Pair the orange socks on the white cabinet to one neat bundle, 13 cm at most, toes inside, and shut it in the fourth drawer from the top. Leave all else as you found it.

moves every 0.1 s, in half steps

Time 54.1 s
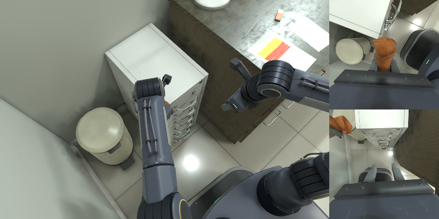C566 R549674328478595521569500572044e634617291 L490695323505599509585501447025e498630244

B456489536
B466492528
B479495517
hold
hold
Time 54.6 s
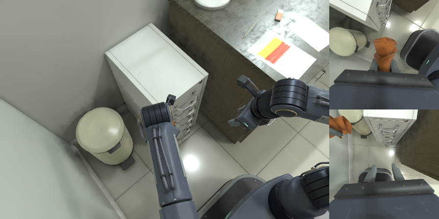C566 R553674318477595519564500577044e641617285 L494695308504599509588501453025e510630227

hold
hold
hold
hold
hold
R500508500500502503497 L501502499
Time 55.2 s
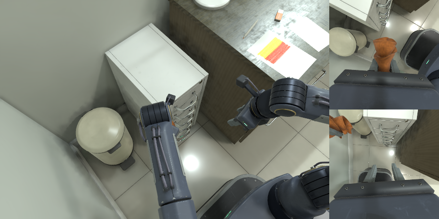C566 R552674318477595519564500577044e641617285 L494695308504599509588501453025e510630227

R497520503497506506496 L501508499500502500500
R493536507493512510500 L504516498
R489552509492516514500 L507522498500504500500
R486566512491520519500 L507528498501504499500
R486574515491526522500 L506530497501504499500
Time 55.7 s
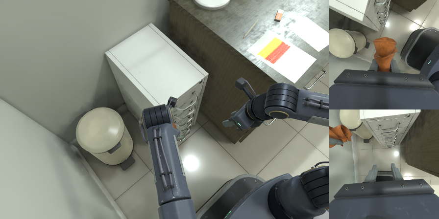C566 R550685320469594517572512568040e641618286 L495700308505599510587500450025e509630227

R485580516489528520500 L507534496500506500500
R484580518489528520500 L508532497500506500500
R484580518491528519500 L507532498501506499500
R484580518491528519500 L507532498
R485582519491530516500 L508534497503504500500
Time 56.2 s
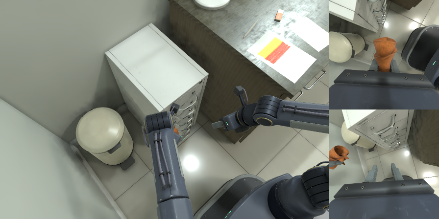C566 R545708325457589518583531545040e632616286 L497709308506599510584500446025e507631228

R487586520491532516500 L508536497501506501500
R485584519491532516500 L506534497500506500500
R485588522493532516500 L507534498501506499500
R484586523493530516500 L508534497501506499500
R484588520493530516500 L508536497500506500500
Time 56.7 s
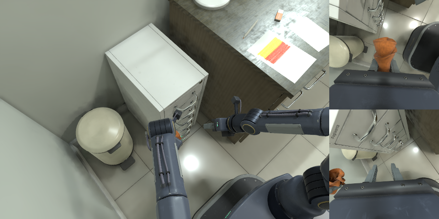C566 R541729330452584524588544519040e611620294 L498718308507599510581500442025e506633229

R485590522493532516500 L508538497500506500500
R484588520493530516500 L508536497501506499500
R482588522494530519500 L508536497501506499500
R482590522495530520500 L508536497501506499500
R485586522496530521500 L508534497500506500500
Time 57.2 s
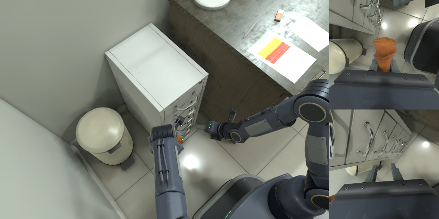C566 R536756337447578534580559489040e593636314 L501730307509599510578500437025e504636232

R484586523499530521500 L510534498500506500500
R485582522501528523500 L508534500501506499500
R484582520501526523500 L507534498501506499500
R484574520502526524500 L507532498
R485572522504526525500 L506530497501504501500
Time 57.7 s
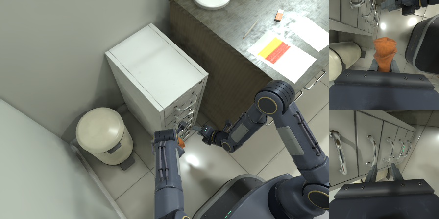C566 R532778343443566549560574470040e580664330 L503740307510599510574500433025e502639235

R487568520507524525500e470612527 L507528496500506500500
R488564519507522525500e474610516 L507528498500506500500
R491554516506520522500 L506524500
R493544513506518520500 L506518497501502499500
R495530509505512515500 L504512498501502499500
